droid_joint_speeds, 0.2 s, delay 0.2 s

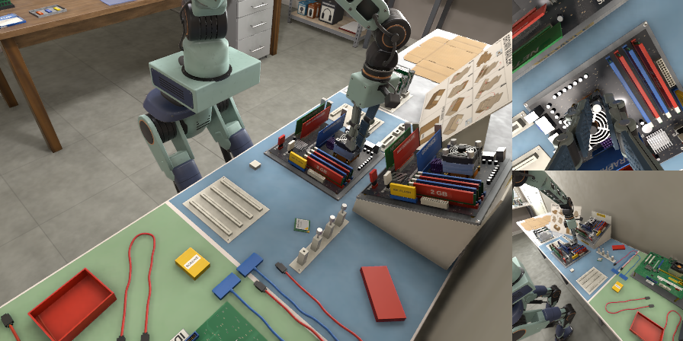R joints 28 38 51 105 -37 55 -122, 503 87 96, 1 0 -100, -31 -95 0, 18. Torso joints 312. Base. Camera 771 -612 630, -47 55 -69, 73 68 5

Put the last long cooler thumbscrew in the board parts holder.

[-0.40, -0.19, -0.55, -0.01, 0.41, -0.11, 1.94, 0.87, 0.000, 0.000, 0.000, 0.00]
